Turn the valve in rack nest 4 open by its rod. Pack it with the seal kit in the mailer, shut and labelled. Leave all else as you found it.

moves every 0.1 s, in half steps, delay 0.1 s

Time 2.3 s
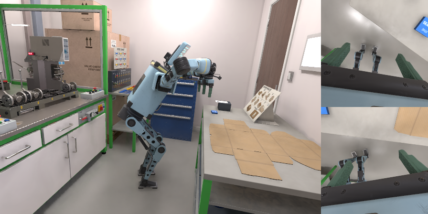C515 R595570618501600500514500401110e536514569 L606584714500600501514501401110e572542782

hold
R500494500 L500494500e502504498
R500478500e494476502 L500478500e504508496
R500464500e492460506 L500464500e502500492
R498460500e494456506 L498460500e502492492
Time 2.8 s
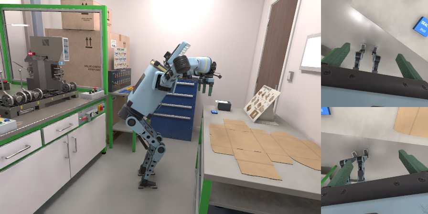C515 R595566618501600500514500401110e535512569 L606581714500600501514501401110e572542782

R500468500e496460504 L500468500e500492494
Re500476502 Le500504496
hold
L500504500
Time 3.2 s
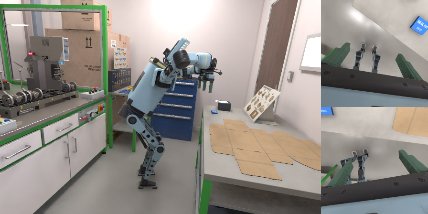C515 R595561618501600500514500401110e535504570 L606575714500600500514500401110e573541780

hold
hold
hold
B500499500
B501497499
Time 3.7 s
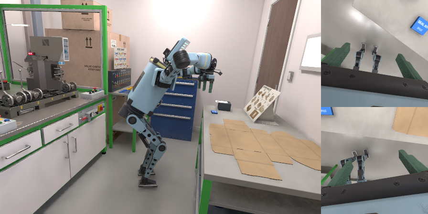C515 R595561618501600500514500401110e535504570 L606576714500600501514501401110e573542780

B501494498
B501492497
B501489496
B502486495
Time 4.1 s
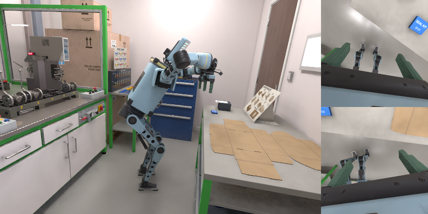C515 R596561615501600500514500401110e535504568 L606576712500600501513501401110e574542778

B503484494
B503482493
B503480492
B503477491
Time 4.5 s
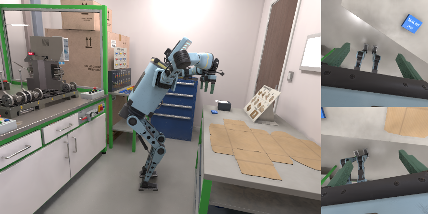C515 R596561607501600500512500401110e534504560 L609576703500600501511501401110e577542770

B504475491
B504473490
B505471489
B505470488
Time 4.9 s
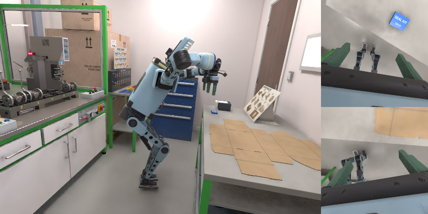C515 R597561593501600500509500400110e534504548 L612576689500600501509501400110e582542757

B505468488
B505466488
B505465487
B505464486
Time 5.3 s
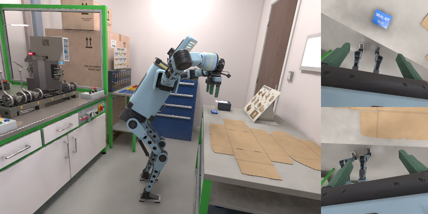C515 R597561576501600500505500400110e532504533 L616576671500600501505500400110e588542740

B505463486
B506462486
B506460486
B506460485
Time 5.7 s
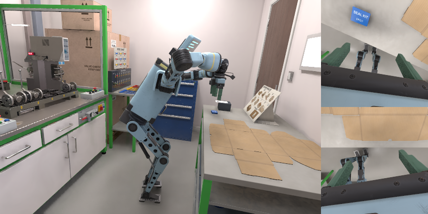C515 R596561556501600500501500400110e530504516 L619576650500600501501501400110e595542719

B506460485
B506460485
B506460485
B506460485
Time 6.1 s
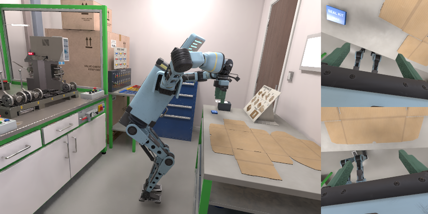C515 R595561534501600500497500400110e527504497 L622576627500600501496501400110e601542697

B506460485
B506461485
B505462486
B505462486
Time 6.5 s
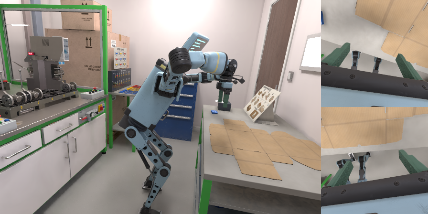C515 R592561512501600500492500400110e522504478 L623576603500600501492501400110e606542675

B505463486
B506464486
B506465487
B505467488
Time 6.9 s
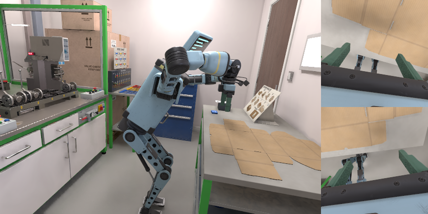C515 R589561491501600500488500401110e518504461 L624576582500600501488501401110e609542654

B504469488
B504470489
B504472490
B504473490
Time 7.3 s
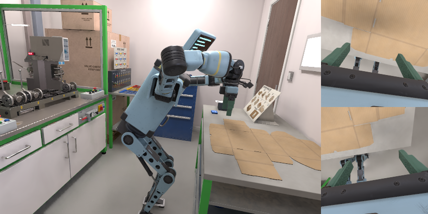C515 R585561474501600500484500401110e513504446 L623576563500600501484501401110e611542636

B504475491
B504478492
B503481492
B503483493
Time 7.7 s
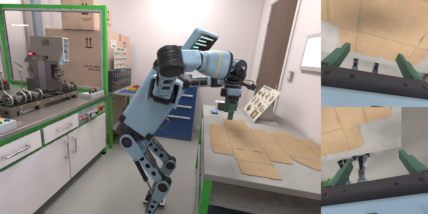C515 R582561461501600500482500402110e509504435 L623576549500600501481501402110e613542622

B502485495
B502487496
B502490496
B501492497
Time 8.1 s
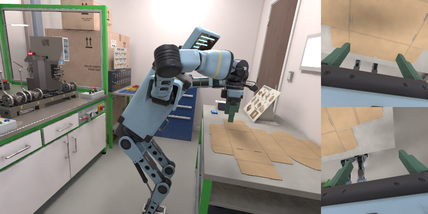C515 R580561453501600500480500402110e507504428 L622576540500600501480501402110e613542614

B501495498
hold
hold
hold
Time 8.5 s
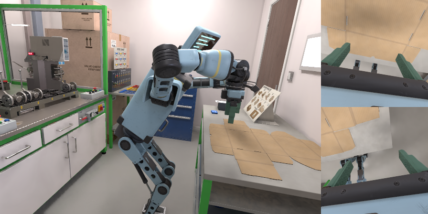C515 R579561450501600500479500402110e506504426 L622576537501600501479501402110e614542610

hold
hold
hold
hold
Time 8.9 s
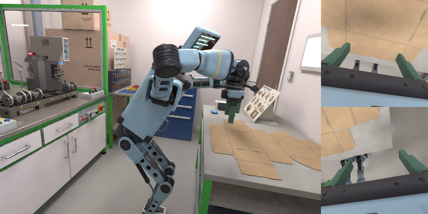C515 R579561450501600500479500402110e506504426 L622576537500600500479501402110e614542611

L498502498498500502500
L496502494496500504500
L496504490494500506500e500500504
L494506488492500508500e500500508
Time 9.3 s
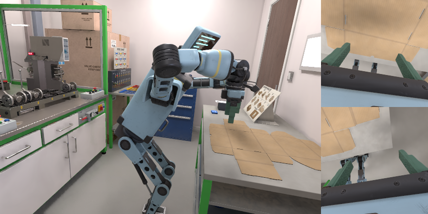C515 R579561450501600500479500402110e506504426 L622576536498600499479498402110e614543611

L490506486488500510500e502504504
L488508480486500512500e500506510
L486508476484500514500e500502510
L486506474482500516500e500506512
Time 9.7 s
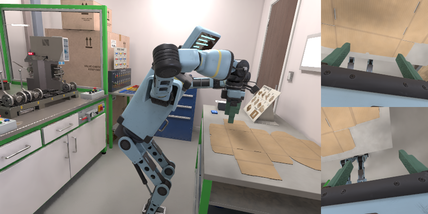C515 R579561450501600500479500402110e506504426 L619577533490599490479488403110e614543612

L484506472478498518500e502512512
L483498466476496518500e502510510
L483500464474496522500e502512510
L485494462470494525500e502510512
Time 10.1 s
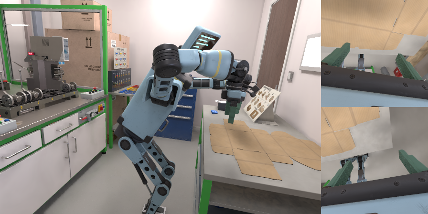C515 R579561450501600500479500402110e506504426 L616579526477594474484470406110e614545614

L489488460468490525500e500508520
L493486460468488527500e500512520
L499478458466484527500e500512520
L505474458465480529500e502516516
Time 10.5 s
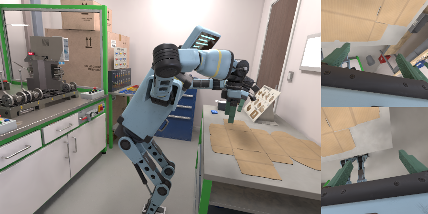C515 R579561450501600500479500402110e506504426 L614576517464579451499447415110e614547617

L515466458463478529500e500514520
L527466462463474531500e500516520
L539460463463468531500e500514520
L553462469465464531500e498516524
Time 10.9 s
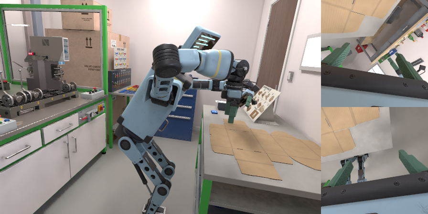C515 R579561450501600500479500402110e506504426 L618569508460553425527429435110e615549621

L568460477465460531500e498516524
L584464485465456531500e498518522
L600472496469452531500e496518526
L612480510471448531500e496518526
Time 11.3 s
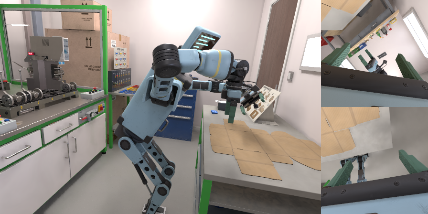C515 R579561450501600500479500402110e506504426 L634561504478523405559426468110e614553625

L622490522473442532500e496518526
L631500534477440536500e496516522
L633506546479438542500e496512520
L627514552479438550500
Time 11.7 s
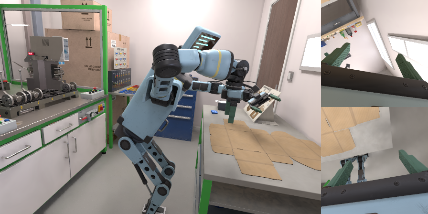C515 R579561450501600500479500402110e506504426 L661559509518504402581443512110e614556630

L617518554473438562500
L607522556465440575500
L593526554459440583500
L577534553452440589500
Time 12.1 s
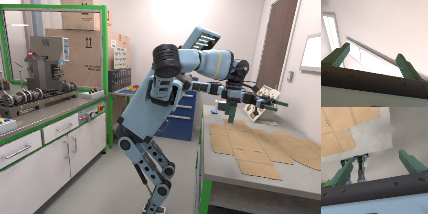C515 R579561450501600500479500402110e506504426 L686563522558504419581493558110e613558632

L559544551448440591500
L543558551448440591500e502500484
L527564550448438587500e502494482
L515566554451436581500e502496484
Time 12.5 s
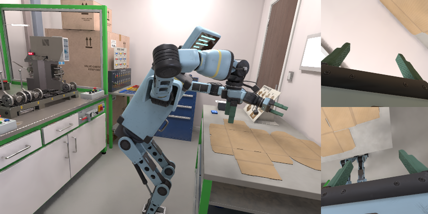C515 R579561450501600500479500402110e506504426 L698574533580526446529561573110e614559629

L503568556455438575500e502498488
L497562560457436569500e502494492
L493550562459436561500e502490496
L491540564461436555500e502488500
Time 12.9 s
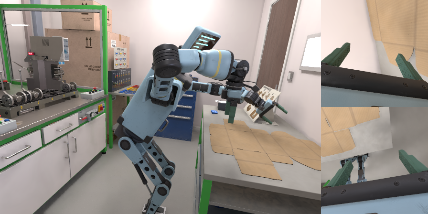C515 R579561450501600500479500402110e506504426 L698588546578556471459580544110e614559627

L493528566463436549500e502488502
L491522564467436543500e498490508
L489516562469438539500e500488508
L487514558471440535500e502488506
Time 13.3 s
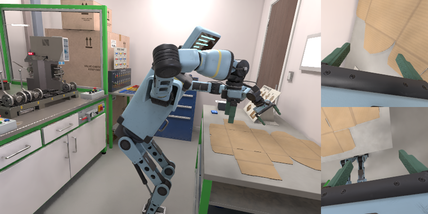C515 R579561450501600500479500402110e506504426 L696594560565575487424564494110e614556628

L487510554473440532500e500490506
L483508550475442530500e500490508
L481504546476446528500e500488510
L481502540480450526500e500490506
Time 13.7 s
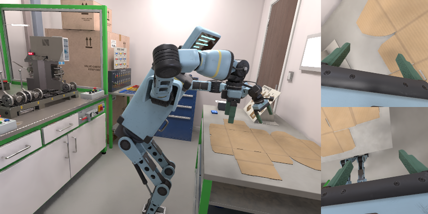C515 R579561450501600500479500402110e506504426 L693596572549587495424540448110e614554630

L479500534482452524500e500488506
L479500530484454524500
L480498528486458522500
L480498524488462518500
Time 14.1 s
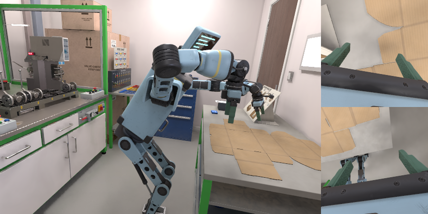C515 R579561450501600500479500402110e506504426 L688596579533594498443518420110e614552632

L480498522490466516500e500492508
L482496518492470516500e498488506
L484494514494472514500
L486496512494476512500
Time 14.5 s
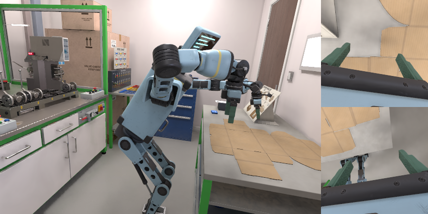C515 R579561450501600500479500402110e506504426 L684596584522598498464506407110e613551634

L488498510494480512500
L490498508496484510500
L492498504498490506500
L494498504498492504500
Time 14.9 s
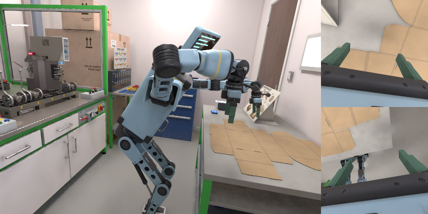C515 R579561450501600500479500402110e506504426 L682595586515599497477501403110e613551634

hold
hold
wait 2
R500500498
R500500492502504498500
